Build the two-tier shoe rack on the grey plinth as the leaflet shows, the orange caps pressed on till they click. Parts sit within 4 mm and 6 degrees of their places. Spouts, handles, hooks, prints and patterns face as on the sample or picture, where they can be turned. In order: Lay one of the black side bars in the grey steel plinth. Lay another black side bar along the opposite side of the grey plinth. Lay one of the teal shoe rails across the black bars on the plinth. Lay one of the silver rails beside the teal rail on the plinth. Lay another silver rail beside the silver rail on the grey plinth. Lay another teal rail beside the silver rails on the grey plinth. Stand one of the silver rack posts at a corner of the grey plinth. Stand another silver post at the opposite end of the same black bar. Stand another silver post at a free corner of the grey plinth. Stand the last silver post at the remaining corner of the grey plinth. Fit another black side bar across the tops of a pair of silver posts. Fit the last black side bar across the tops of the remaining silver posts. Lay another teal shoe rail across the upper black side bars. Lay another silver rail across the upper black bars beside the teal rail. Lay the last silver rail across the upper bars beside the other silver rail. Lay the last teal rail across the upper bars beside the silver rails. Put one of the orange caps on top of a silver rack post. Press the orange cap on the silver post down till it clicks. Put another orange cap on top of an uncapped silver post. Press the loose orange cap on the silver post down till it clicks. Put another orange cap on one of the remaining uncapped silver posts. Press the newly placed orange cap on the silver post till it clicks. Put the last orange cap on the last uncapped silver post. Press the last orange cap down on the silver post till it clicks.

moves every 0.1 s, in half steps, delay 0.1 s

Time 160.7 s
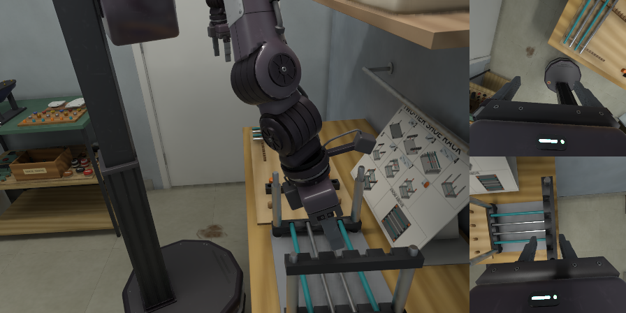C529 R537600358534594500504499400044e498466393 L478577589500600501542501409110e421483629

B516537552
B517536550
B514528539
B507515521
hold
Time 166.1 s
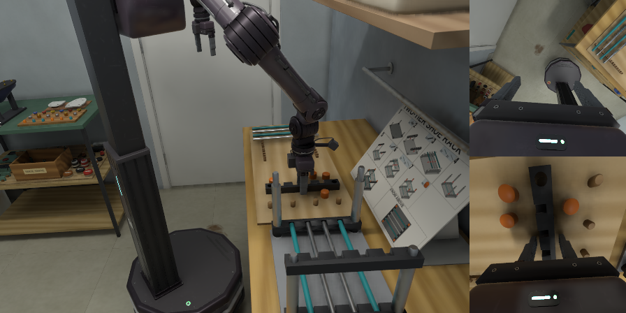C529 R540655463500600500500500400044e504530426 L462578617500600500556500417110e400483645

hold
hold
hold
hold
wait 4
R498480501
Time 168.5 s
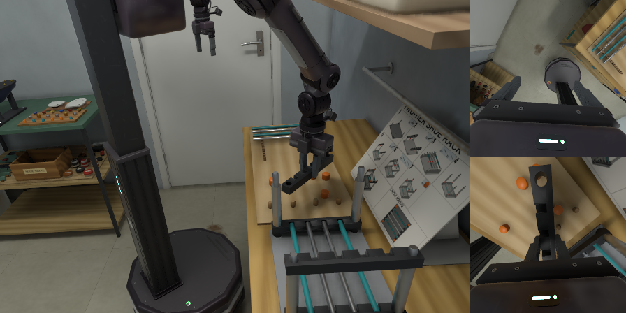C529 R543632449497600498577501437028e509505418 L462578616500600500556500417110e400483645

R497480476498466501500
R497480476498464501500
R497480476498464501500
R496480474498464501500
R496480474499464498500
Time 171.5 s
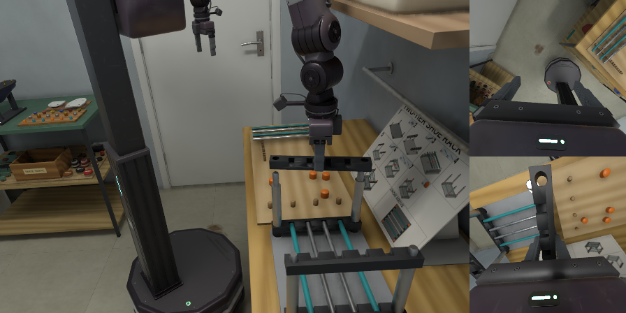C529 R541604415502600500514500599028e513463427 L462578616500600500556500417110e400483645

R497498499501476502500
R497504499501484502500
hold
R497500499500498500500
R497498502
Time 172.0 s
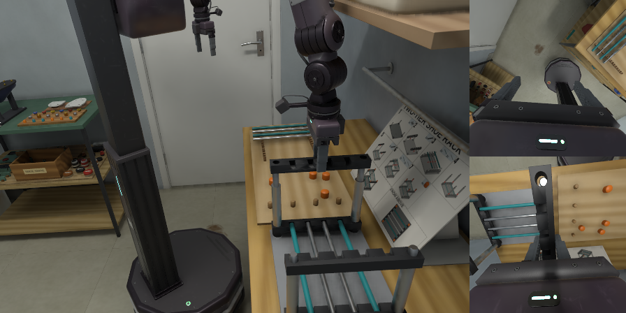C529 R541604415500600500500500600028e514464427 L462578616500600500556500417110e400483645

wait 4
R497496502
hold
hold
hold
R496504500499500498500
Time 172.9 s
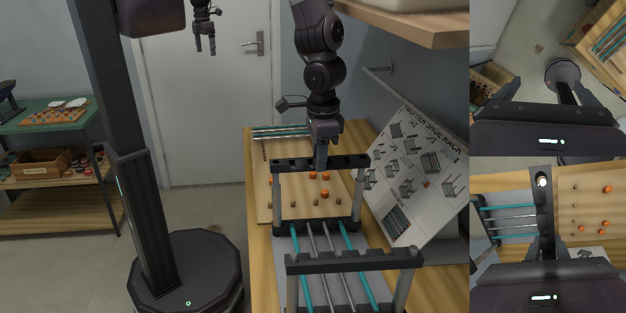C529 R541604415500600500500500600028e514464427 L462578616500600500556500417110e400483645

R497510502
R498514501
R497516499
R497526499
R497534499
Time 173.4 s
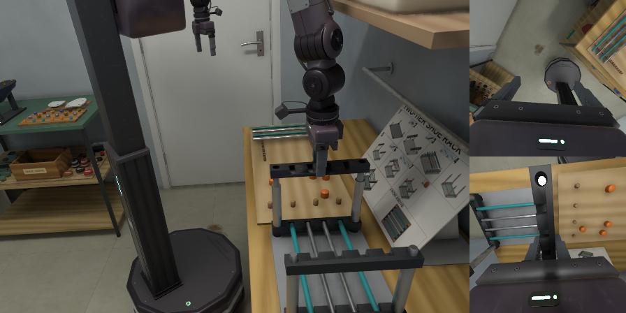C529 R541610415501600500500500600028e514469425 L462578616500600500556500417110e400483645

R496530500
R496520500
R496510500
hold
hold
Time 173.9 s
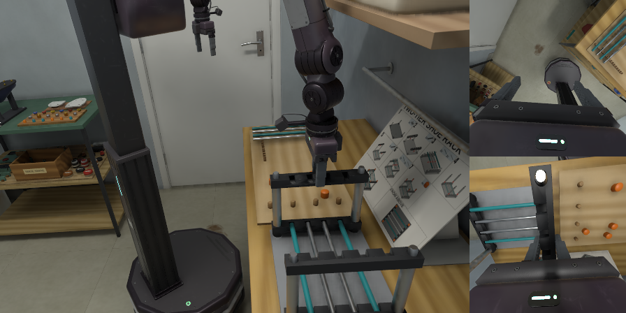C529 R541615415501600500500500600028e514474423 L462578617500600500556500417110e400483645

hold
R496500500500500500516
hold
hold
hold
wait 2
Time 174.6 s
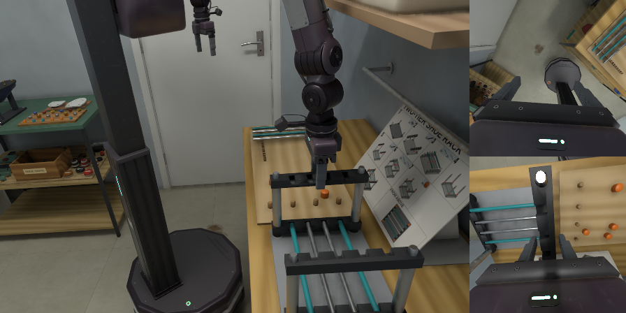C529 R541615415501600500500500600044e514474423 L462578616500600500556500417110e400483645

hold
hold
R498480501
R496462505501500497500
R489452525499500491500
R483452550498500485500
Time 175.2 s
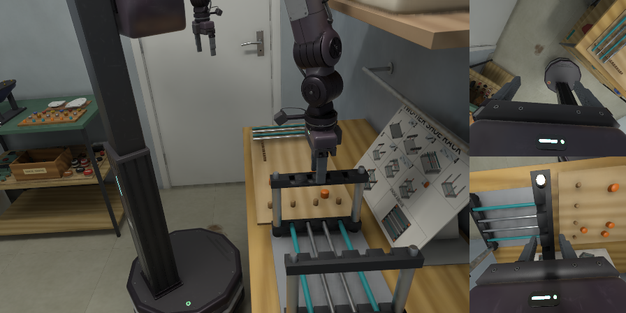C529 R540609418504600500500500600044e514467425 L463578616500600500556500417110e400483645

R482472576497502483500
R486496594498502485479
R490512601499500487500
R495520601499500491500
R496524600501500495500
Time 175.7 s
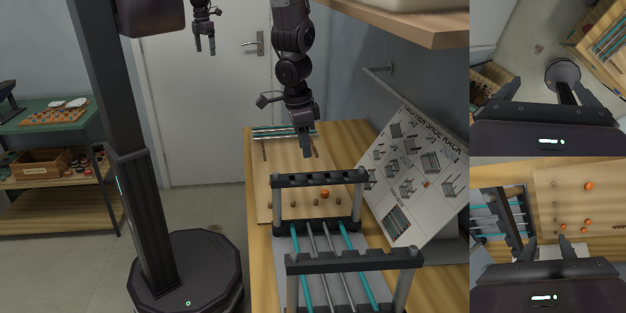C529 R537607440516599498501502600040e513464426 L462578617500600500556500417110e400483645

R498526599502500496500
R496528600502500496500
R498526599
R500526598501502497500
R500526598500502496500
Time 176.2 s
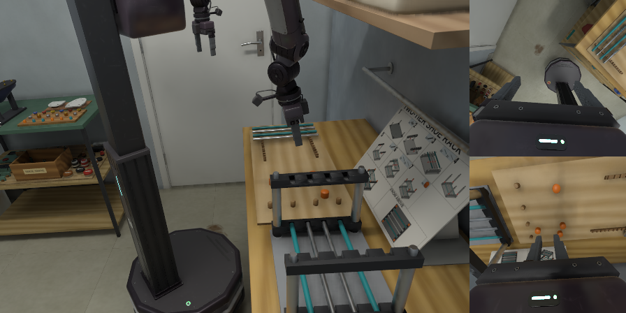C529 R537616471520598499502501600023e510495417 L462578617500600500556500417110e400483645

R500528598500500496500
R501528599
R499530600501500497500
R497530602500500496500
R497528602500500496500
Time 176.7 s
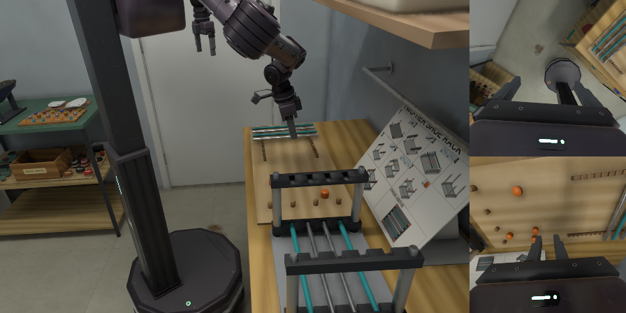C529 R538624498523597499502501600023e504533428 L462578617500600500556500417110e400483645

R498528599500500496500
R500530598499500494500
R499530596499500494500
R499530596501500495500
R502532597501500495500
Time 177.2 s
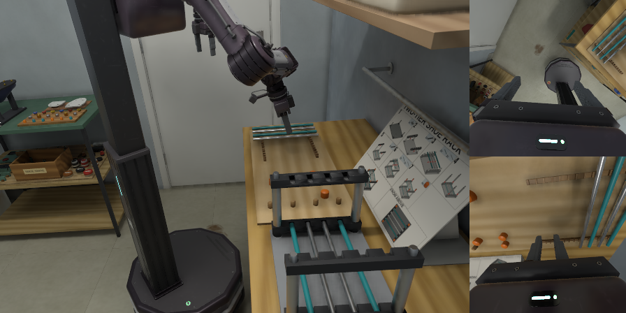C529 R539633526527596498502502600023e505550451 L462578617500600500556500417110e399483645

R501532595500498493500
R501532595502498492500
R501534592503498493500
R502532585503498493500
R502526562
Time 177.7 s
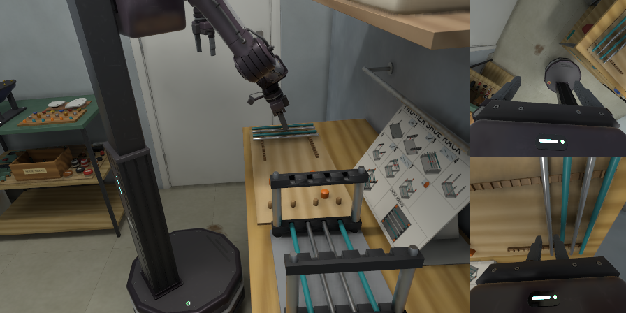C529 R539643553533594498500501600023e508554475 L462578617500600500556500417110e399483645

R501518537502500496500
R500510516
hold
hold
hold
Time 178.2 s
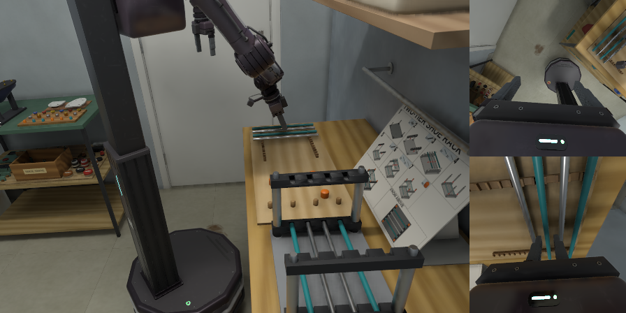C529 R540645558535594499501501600023e508553481 L462578617500600500556500417110e399483645

hold
hold
R498500497
R499500494
hold
hold
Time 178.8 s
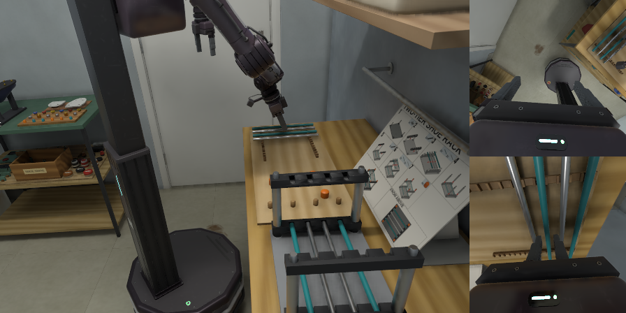C529 R540646558535594499500501600023e508553480 L462578617500600500556500417110e399483645

hold
R501516497
R503532498
R502534499
R499530498
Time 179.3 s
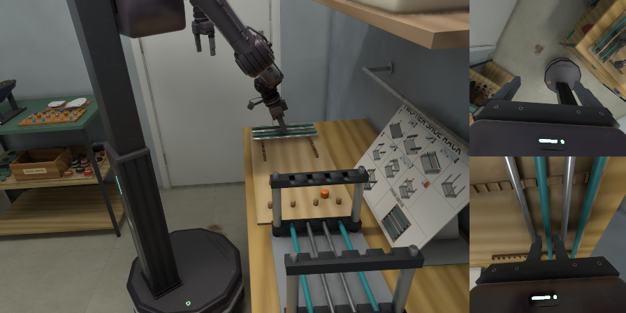C529 R540650558535594499500501600023e508554482 L462578617500600500556500417110e399483645

R499518498
hold
hold
R500498496501500502484
hold
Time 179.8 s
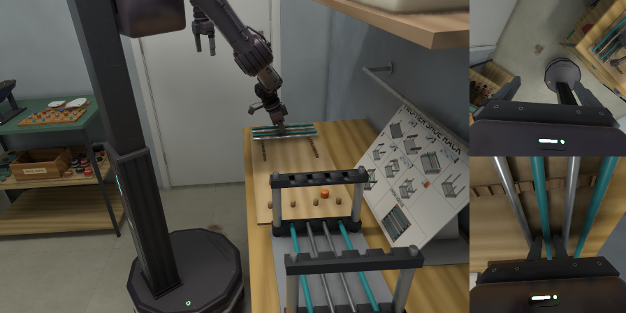C529 R540654558535594499500500600023e507554484 L462578617500600500556500417110e399483645

hold
hold
hold
hold
hold
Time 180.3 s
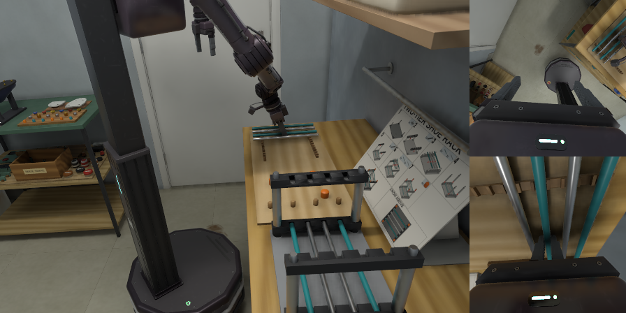C529 R540654557534594500500500600011e507554484 L462578617500600500556500417110e399483645

hold
R499480498
R500460496
R500440481502504499500
R501424467502510496500
R504420444504516495500
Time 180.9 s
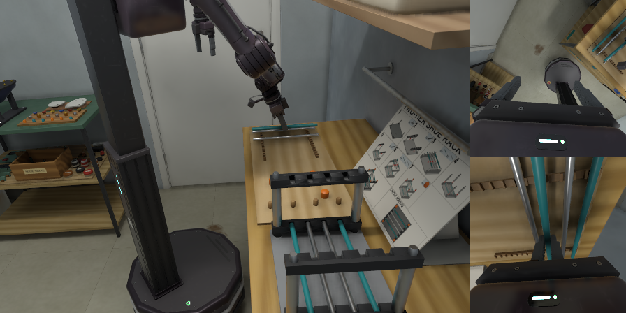C529 R540644555535594500503499600011e508553479 L462578617500600500556500417110e399483645

R507424426506522494500e480504419
R509434413506524494500
R508444407504526495500
R509450402504528495500
R508458400504528495500
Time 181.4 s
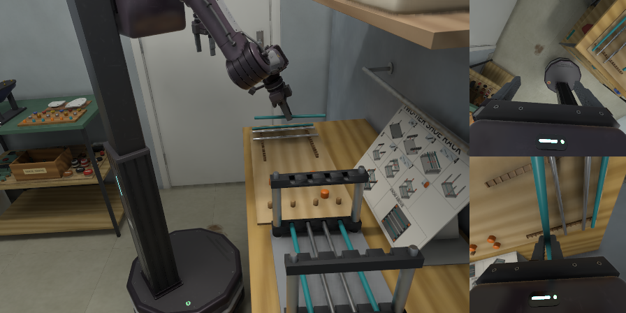C529 R542624531539592496526493596011e500553451 L462578617500600500556500417110e399483645

R507464398502526496500
R507466394502526496500
R507470394503528498500
R505474395503526498500
R504476393503526498500
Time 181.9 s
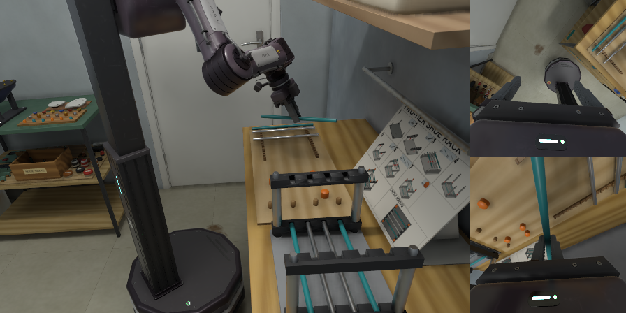C529 R544615502540591490549488586011e488548432 L462578617500600500556500417110e399483645

R505478395502526499500
R505478395502526499500e445482463
R505478395503526498500
R505478395503526501500
R507478394503524501500
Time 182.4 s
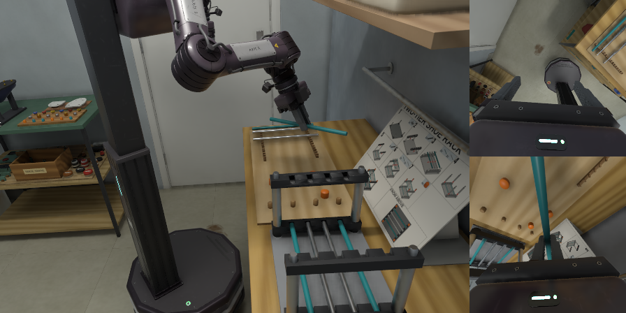C529 R546608473537591483569485571011e473540420 L462578617500600500556500417110e400483645

R505478395503524501500
R506476396503524501500
R506476396504526500500
R508478395504526500500e466492494
R508480395503524501500
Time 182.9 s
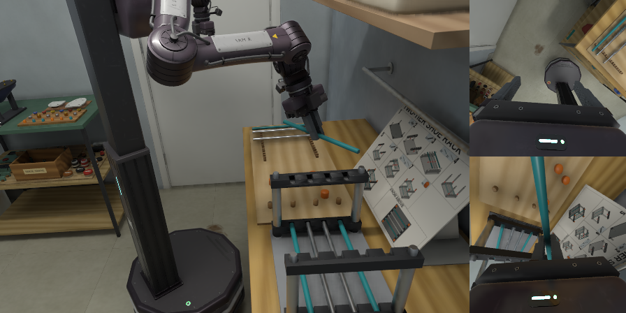C529 R549602444532592479584482552011e462535416 L462578617500600500556500417110e400483645

R508480395503524501500
R509484394503526498500
R510488396503526498500
R510494396502526496500
R512500395501526497500
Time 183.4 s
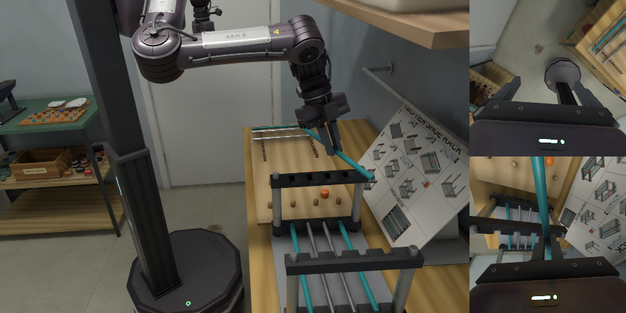C529 R551599417528593476593480532011e459533415 L462578616500600500556500417110e400483645

R515506396500528496500
R519512398499528494500
R516524402497526495500
R514530415497524495500
R509530441497518495500
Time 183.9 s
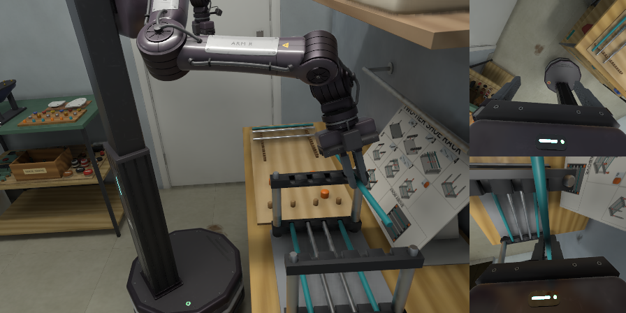C529 R556605387524592468597477505011e464531413 L462578616500600500556500417110e400483645

R504526467495510496500
R499516487
hold
R497498502500500500500
hold
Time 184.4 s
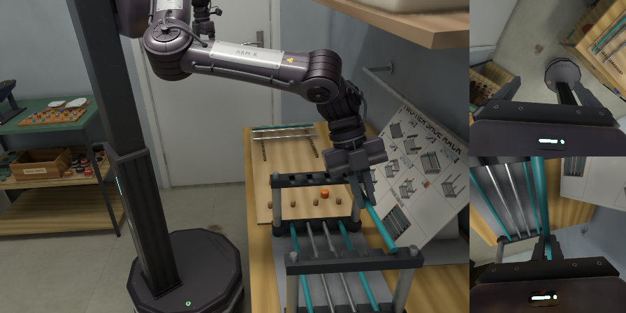C529 R557609382524591465597475501011e465531414 L462578617500600500556500417110e400483645

hold
R496502505
R494508506502500499500
R494512501
R495514499
R496516498
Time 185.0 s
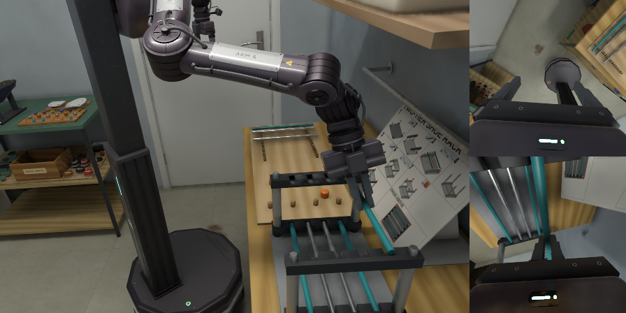C529 R557611382524591466597475501011e465532414 L462578616500600500556500417110e400483645

R497516499
R497508499
hold
hold
R497500502500500500512
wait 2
